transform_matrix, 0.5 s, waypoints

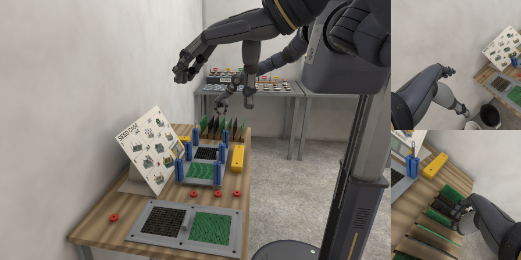R 468 -536 152, -10 1 -99, 99 -8 -10, 14, tips 15 32 124, 24 61 125, 6 61 125, -10 40 66, -22 39 60. L 359 470 551, 29 -9 -95, -91 27 -30, 96, tips 15 12 123, 21 -106 124, 4 -106 125, -13 -107 122, -28 -104 102. Base. Camera 305 863 647, 22 -89 -40, -97 -22 -3
right matrix: 0.078 0.992 -0.104 0.468 0.997 -0.077 0.014 -0.536 0.006 -0.104 -0.995 0.152; gripper: 0.014; thumb: 0.015 0.032 0.124; index: 0.024 0.061 0.125; middle: 0.006 0.061 0.125; ring: -0.010 0.040 0.066; little: -0.022 0.039 0.060
left matrix: -0.288 -0.913 0.290 0.359 -0.958 0.274 -0.091 0.470 0.004 -0.304 -0.953 0.551; gripper: 0.096; thumb: 0.015 0.012 0.123; index: 0.021 -0.106 0.124; middle: 0.004 -0.106 0.125; ring: -0.013 -0.107 0.122; little: -0.028 -0.104 0.102
base: 0.000 0.000 0.000

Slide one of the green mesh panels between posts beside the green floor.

right matrix: 0.077 0.991 -0.109 0.467 0.997 -0.077 0.008 -0.540 -0.001 -0.109 -0.994 0.100; index: 0.023 0.061 0.126; middle: 0.006 0.062 0.125; ring: -0.010 0.040 0.067; little: -0.021 0.039 0.060
left matrix: -0.288 -0.913 0.290 0.360 -0.958 0.274 -0.091 0.470 0.003 -0.304 -0.953 0.551
